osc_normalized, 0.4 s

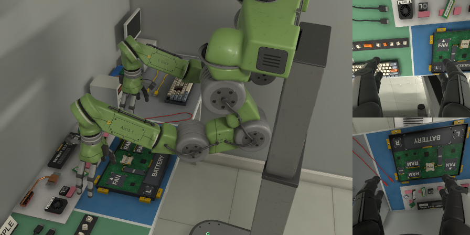R 459 -35 204, 0 0 -100, 0 100 0, 126, tips 18 -74 147, 18 74 147, -18 74 147, -18 -74 147. L 419 324 204, 0 0 -100, 0 -100 0, 126, tips 18 74 147, 18 -74 147, -18 -74 147, -18 74 147. Base. Camera -95 1051 1109, 26 -74 -62, -94 -35 2

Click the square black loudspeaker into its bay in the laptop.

[0.002, -0.001, -0.001, 0.000, 0.000, 0.000, -1.00, 0.000, 0.000, 0.000, 0.000, 0.000, 0.000, 0.000, 0.000, 0.000, 0.000, 0.000, 0.000, 0.002, -0.001, 0.000, 0.000, 0.000, 0.000, -1.00, 0.000, 0.000, 0.000, 0.000, 0.000, 0.000, 0.000, 0.000, 0.000, 0.000, 0.000, 0.000, 0.327, -0.276, 0.126]
